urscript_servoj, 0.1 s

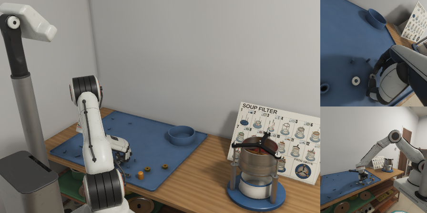R joints -62 43 97 -67 61 109, 457 454 9, 0 0 -100, 89 -46 1, 4, tips 24 46 154, 26 81 156, 9 61 100, -14 57 89, -30 56 80. Torso joints 519. Base. Camera -442 -795 1036, 63 65 -42, 71 -71 -4
servoj([-1.0761, 0.7532, 1.6919, -1.1623, 1.0607, 1.9028])
rq_move(247)
set_thumb([0.024, 0.046, 0.154])
set_index([0.026, 0.081, 0.156])
set_middle([0.009, 0.061, 0.100])
set_ring([-0.014, 0.057, 0.089])
set_little([-0.030, 0.056, 0.080])
set_torso([0.519])
set_base([0.000, 0.000, 0.0000])

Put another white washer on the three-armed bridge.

rq_move(255)
set_thumb([0.025, 0.050, 0.153])
set_index([0.027, 0.078, 0.155])
set_middle([0.009, 0.061, 0.096])
set_ring([-0.014, 0.057, 0.085])
set_little([-0.029, 0.057, 0.077])
